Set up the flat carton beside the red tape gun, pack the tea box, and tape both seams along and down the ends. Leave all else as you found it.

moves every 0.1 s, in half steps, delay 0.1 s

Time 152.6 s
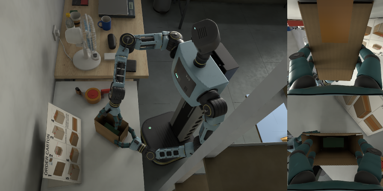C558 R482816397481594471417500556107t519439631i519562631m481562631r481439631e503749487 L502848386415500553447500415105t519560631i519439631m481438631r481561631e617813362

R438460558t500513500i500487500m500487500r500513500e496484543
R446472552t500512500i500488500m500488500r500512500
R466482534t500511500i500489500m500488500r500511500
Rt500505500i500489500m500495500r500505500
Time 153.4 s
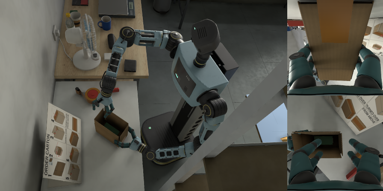C558 R471809407481594472417500555065t519460631i519541631m481541631r481459631e502746496 L502848386415500553447500415105t519560631i519439631m481438631r481561631e617813362

Rt500503500i500495500m500495500r500505500
Rt500499500i500501500m500501500r500499500
R510508493
R526524477
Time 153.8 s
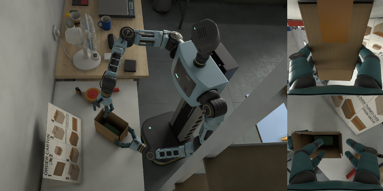C558 R471809407481594472417500555057t519463631i519536631m481536631r481464631e502746496 L502848386415500553447500415105t519560631i519439631m481438631r481561631e617813362

R526540472
R509548484
R485550501
R467550518
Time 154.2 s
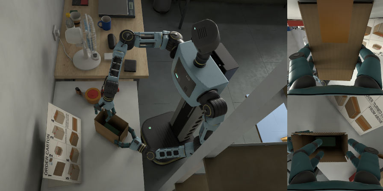C558 R474815403481594472417500556061t519461631i519539631m481539631r481461631e502748492 L502848386415500553447500415105t519560631i519439631m481438631r481561631e617813362

R467552522
R478558519
R500552504
R525538487e503510485
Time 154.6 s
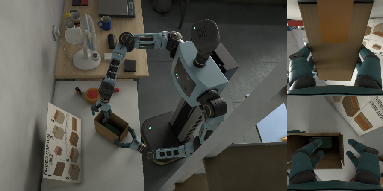C558 R469824406481594472417500555061t519461631i519539631m481539631r481461631e502753492 L502848386415500553447500415105t519560631i519439631m481438631r481561631e617813362

R543522475
R549512469
R549516469
R544526472
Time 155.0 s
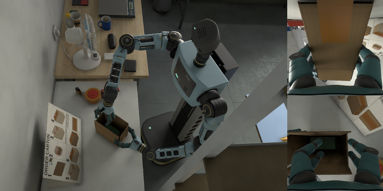C558 R474828403481594472417500556061t519461631i519539631m481544631r481461631e502754490 L502848386415500553447500415105t519560631i519439631m481438631r481561631e617813362

R536536478m500493500
R526542486m500491501
R516546491498500501500m500490501
R508548498502500504500m500488501
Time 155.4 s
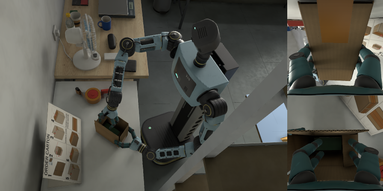C558 R479833399481594472417499556061t519461631i519539631m481546631r481461631e503756486 L502848386415500553447500415105t519560631i519439631m481438631r481561631e617813362

R497548504504500507500m500488500
R490546510506500511500m500492500
R483538514508500514500
R480530518509500516500m500499500
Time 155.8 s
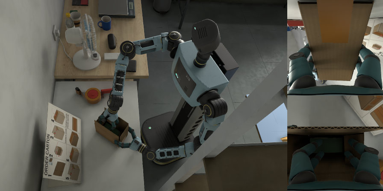C558 R479841399477594475417494555061t519461631i519539631m481532631r481461631e504760484 L502848386415500553447500415105t519560631i519439631m481438631r481561631e617813362

R482520517508500514500m500503500
Rm500505500e502498490
Rm500507500
R497500504m500508500
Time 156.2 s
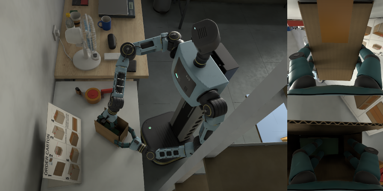C558 R476844401470593479418486555060t519461631i519538631m481532631r481461631e505761482 L502848386415500553447500415105t519560631i519439631m481438631r481561631e617813362

Ri500502500m500509500
Rm500509500
Ri500501500m500510501
Rm500510501
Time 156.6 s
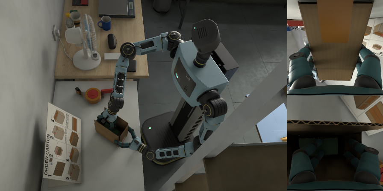C558 R476844401470593479418486555061t519461631i519539631m481535631r481461631e505761482 L502848386415500553447500415105t519560631i519439631m481438631r481561631e617813362

Rm500510500
Rm500509500
hold
Rm500508500
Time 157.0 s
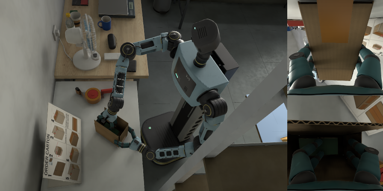C558 R476844401470593479418486555062t519461631i519539631m481539631r481461631e505761482 L502848386415500553447500415105t519560631i519439631m481438631r481561631e617813362

hold
hold
hold
Rm500506499
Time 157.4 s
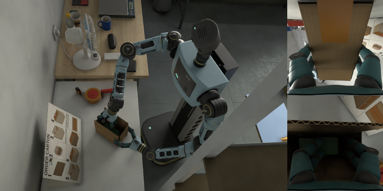C558 R476845401470593479418486555062t519461631i519539631m481540632r481461631e505761482 L502848386415500553447500415105t519560631i519439631m481438631r481561631e617813362

R508492498498500496500
R519480490493500490500
R530462484490500485500m500505499
R530444484488500482500
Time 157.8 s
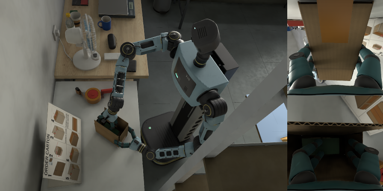C558 R477843400473593477417489555062t519461631i519539631m481542631r481461631e505760482 L502848386415500553447500415105t519560631i519439631m481438631r481561631e617813362

R531430481489500483500m500502500
R534422479m500501500
R540414474m500497500e497460499
R546408471m500495500e499450489
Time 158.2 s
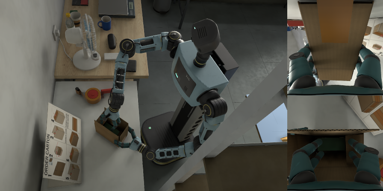C558 R482832397480594472417499556062t519461631i519539631m481545631r481461631e504757485 L502848386415500553447500415105t519560631i519439631m481438631r481561631e617812362

R558412464
R571430455
R580462450
R575498453
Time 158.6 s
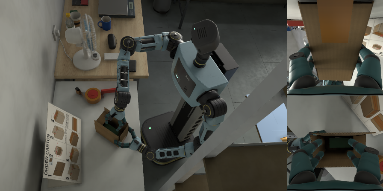C558 R492819391480594472417500556062t519461631i519539631m481540631r481461631e504750482 L502848386415500553447500415105t519560631i519439631m481438631r481561631e617813362

R558530464
R533552480
R504554500
R478538519e498516508
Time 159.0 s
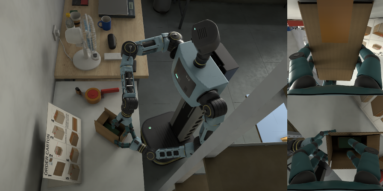C558 R500824385481594472417499556062t519461631i519539631m481540631r481461631e506752475 L502848386415500553447500415105t519560631i519439631m481438631r481561631e617813362

R461522530
R454512536
R455518535
R460526531500500500500
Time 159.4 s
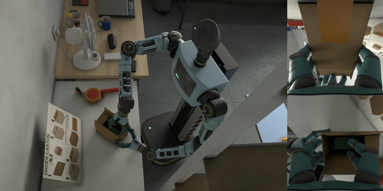C558 R494828389481594472417500556063t519460631i519539631m481540631r481458631e505754477 L502848386415500553447500415105t519560631i519439631m481438631r481561631e617812362

R468536524r500504500
R478544519r500507500
R489548513500500500500r500508500
R497550506498500496500r500509500
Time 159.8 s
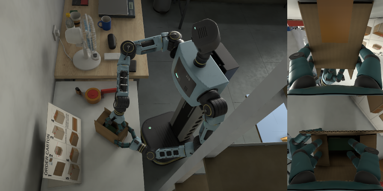C558 R490833392482594471417501556062t519461631i519539631m481540631r481455631e505756480 L502848386415500553447500415105t519560631i519439631m481438631r481561631e617813362

R504548500494498494500r500510500
R512546493493498490500
R519538490491500487500r500503501e505526497
R523530488488500486500r500500501
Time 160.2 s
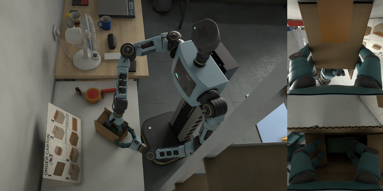C558 R490841392486594469417506555062t519461631i519539631m481540631r481466630e505762480 L502848386415500553447500415105t519560631i519439631m481438631r481561631e617813362

R523520488492500489500r500497501
R516510491494500492500r500495501
Rr500493501
Rr500492501
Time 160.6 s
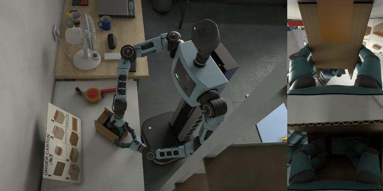C558 R493844390492593465417514555062t519461631i519539631m481540631r481468631e506765480 L502848386415500553447500415105t519560631i519439631m481438631r481561631e617813362

R503500501r500491500
Rr500490500
Rr500489500
Rr500489500
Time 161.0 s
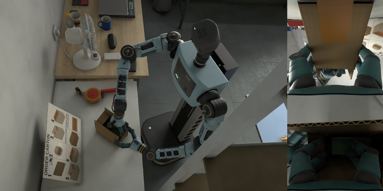C558 R493845390492593464418514555062t519461631i519539631m481540631r481466631e506765480 L502848386415500553447500415105t519560631i519439631m481438631r481561631e617813362

Rr500489499
Rr500488499
hold
Rr500488499
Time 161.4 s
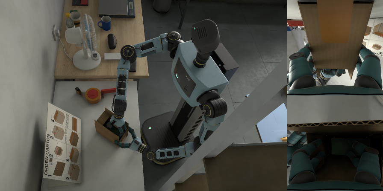C558 R493845390492593464417514555062t519461631i519539631m481540631r481463631e506765480 L503848386415500553447500415105t519560631i519439631m481438631r481561631e617813362

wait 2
Rr500489499
hold
Rr500489499
hold
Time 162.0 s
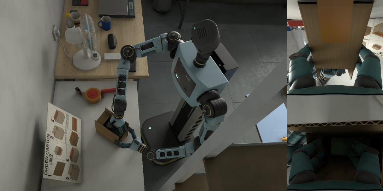C558 R493845390492593464417514555062t519461631i519539631m481540631r481461631e506765480 L503848386415500553447500415105t519560631i519439631m481438631r481561631e618813362

R498492505502500504500
R487480514506500511500
R476462519511500517500
R473444521513502520500r500492500
R482422517511502517500r500495500
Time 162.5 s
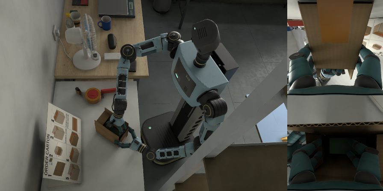C558 R491842391488594467417509555062t519461631i519539631m481540631r481456630e505763481 L502848386415500553447500415105t519560631i519439631m481438631r481561631e617813362

R495400512r500498500e491438512
R513390520r500503500e489432522
R532392542502500504500r500508500
R542416557
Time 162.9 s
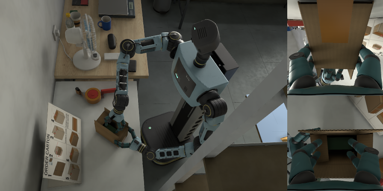C558 R489829393481594471417501556062t519461631i519539631m481540631r481452631e504754483 L502848386415500553447500415105t519560631i519439631m481438631r481561631e617813362

R543450563r500506500
R545482567502500499500
R552504576
R550524576
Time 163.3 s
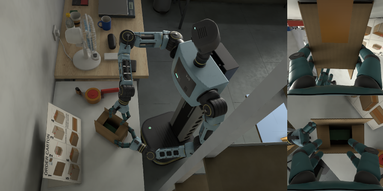C558 R496818403480594471417500556062t519461631i519539631m481540631r481460631e502747493 L502848386415500553447500415105t519560631i519439631m481438631r481561631e617813362

R540540562
R524550537e500518516
R508550511
R494540489
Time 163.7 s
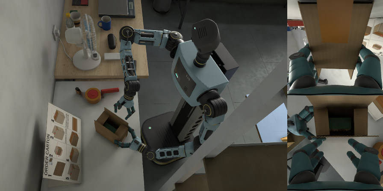C558 R502824413481594471417500556062t519461631i519539631m481540631r481460631e502749501 L502848386415500553447500415105t519560631i519439631m481438631r481561631e617813362

R481524469
R473514458
R469512451
R466512450
